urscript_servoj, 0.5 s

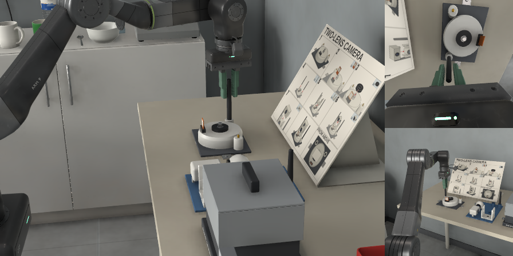R joints -27 55 35 0 89 104, 703 248 113, 0 0 -100, -98 -22 0, 19. Torso joints 322. Camera 493 -1344 698, 6 92 -39, 100 -8 -3
servoj([-0.4628, 0.9592, 0.6187, -0.0007, 1.5585, 1.8131])
rq_move(210)
set_torso([0.322])

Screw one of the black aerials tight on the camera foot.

servoj([-0.4617, 0.9588, 0.6181, 0.0008, 1.5616, 0.6467])
